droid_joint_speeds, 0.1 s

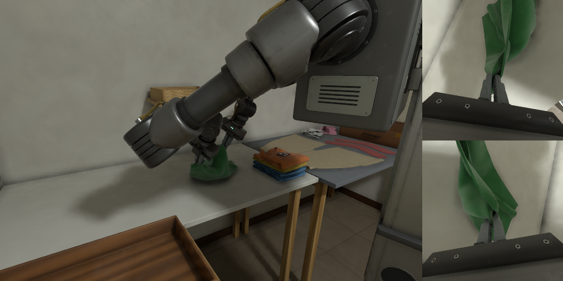R joints 77 22 -102 100 -54 -33 61, 555 -84 905, 38 22 -90, 91 9 41, 6. L joints 48 28 -65 111 -71 -58 60, 521 110 904, 52 -21 -83, -85 -16 -50, 6. Torso joints 830. Base. Camera -75 661 1234, 66 -69 -29, -72 -69 0

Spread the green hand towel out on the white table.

[-0.01, -0.01, 0.00, -0.03, 0.02, 0.02, -0.03, 0.96, 0.00, 0.00, 0.00, -0.03, 0.03, 0.01, -0.04, 0.93, 0.000, 0.000, 0.000, 0.00]
